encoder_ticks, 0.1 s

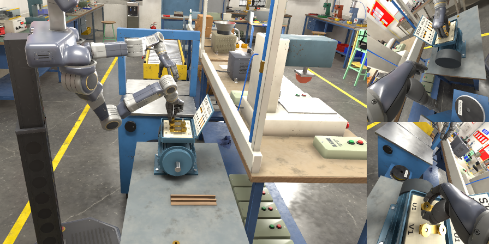R joints -46 42 47 91 -2 -97 -52, 514 -22 993, 0 -1 -100, 62 79 -1, 24, tips 15 27 124, 24 66 126, 6 66 125, -10 40 65, -21 39 58. L joints -3 95 95 51 -63 -106 -113, 593 300 1093, 0 0 -100, -34 94 0, 96, tips 15 12 123, 21 -106 124, 4 -106 125, -13 -107 122, -28 -104 102. Torso joints 660. Base. Camera 10 -1350 1631, 36 83 -42, 93 -37 5
1524,2525,2588,3084,2027,943,1454,24,15,27,124,24,66,126,6,66,125,-10,40,65,-21,39,58,2014,3128,3126,2627,1329,847,760,96,15,12,123,21,-106,124,4,-106,125,-13,-107,122,-28,-104,102,660,0,0,2048

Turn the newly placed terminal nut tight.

1606,2561,2551,3004,2101,855,1283,6,16,33,123,24,63,125,6,64,124,-10,40,66,-21,39,59,2013,3128,3126,2630,1328,845,759,96,15,12,123,21,-106,124,4,-106,125,-13,-107,122,-28,-104,102,660,0,0,2048
